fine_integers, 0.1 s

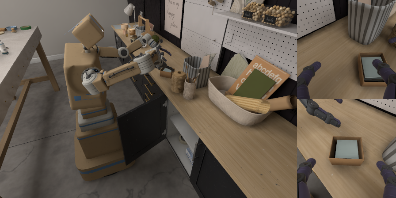R 598 -26 813, 54 52 -67, 69 -72 0, 126, tips 0 -72 146, 0 71 146. L 688 105 843, 58 -58 -57, -71 -71 0, 107, tips 0 62 146, 0 -62 147. Camera 76 -1112 1428, 26 75 -60, 94 -35 -3
59799,-2573,81328,-24327,-9687,-10833,12610,0,-7196,14560,0,7106,14646,68836,10453,84315,23213,-9573,12052,10719,0,6215,14616,0,-6164,14694

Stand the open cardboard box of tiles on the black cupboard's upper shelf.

60099,-2312,81014,-24331,-9686,-10834,12610,0,-7188,14564,0,7144,14661,68834,10471,84306,23215,-9571,12050,10721,0,6257,14622,0,-6192,14698
